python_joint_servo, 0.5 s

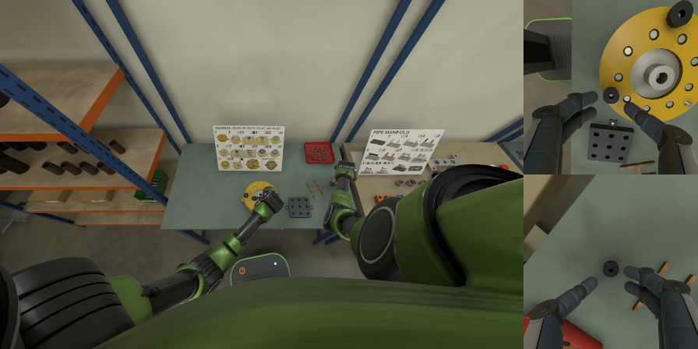R joints 36 18 56 -14 -36 -158, 507 -549 878, -1 1 -100, -66 76 1, 34, tips 0 -26 145, 12 25 146, -12 25 147. L joints -51 5 84 -31 -61 -128, 409 -110 939, 0 0 -100, 99 -13 0, 34, tips 0 26 145, 12 -25 147, -12 -26 146. Torso joints 839. Base. Head -11 60. Camera 99 -15 1828, 49 -9 -87, -19 -98 0
right.servo_j([0.626, 0.314, 0.972, -0.251, -0.626, -2.758])
right.gripper.move(0.034)
right.move_thumb(0.000, -0.026, 0.145)
right.move_index(0.012, 0.025, 0.146)
right.move_middle(-0.012, 0.025, 0.147)
left.servo_j([-0.895, 0.084, 1.459, -0.535, -1.063, -2.233])
left.gripper.move(0.034)
left.move_thumb(0.000, 0.026, 0.145)
left.move_index(0.012, -0.025, 0.147)
left.move_middle(-0.012, -0.026, 0.146)
torso.move(0.839)
base.move(0.000, 0.000, 0.000)
head.move(-0.186, 1.050)

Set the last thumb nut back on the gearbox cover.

right.servo_j([0.633, 0.329, 0.906, -0.237, -0.556, -2.781])
left.move_middle(-0.012, -0.025, 0.146)
